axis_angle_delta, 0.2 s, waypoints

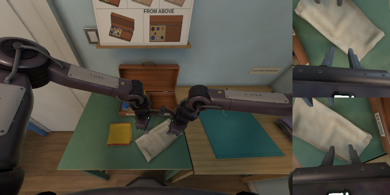R 402 -129 868, 9 18 -98, 94 -34 2, 34. L 409 -9 867, -9 -18 -98, -94 34 2, 34. Base. Head 0 48. Camera 135 -1 1430, 67 0 -75, 0 -100 0

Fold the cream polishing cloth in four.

right position: -3.0 1.0 0.0; rotation: 0.09 -0.03 -1.00 16.7
left position: 0.5 -2.0 0.0; rotation: -0.08 0.01 -1.00 16.2
base: 0.0 0.0 0.0
